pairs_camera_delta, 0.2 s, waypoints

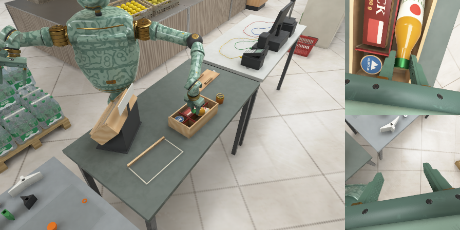R -755 -155 1081, -13 97 23, -88 -1 -47, 80. L 133 -23 1343, 13 63 76, 75 44 -50, 28. Base. Camera 1020, -2 -74 -68

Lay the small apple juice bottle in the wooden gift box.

R: position x=+0 y=+0 z=+0 | L: position x=-10 y=+22 z=+4 rotation rx=-2.7 ry=-1.7 rz=+1.8 grip=-6
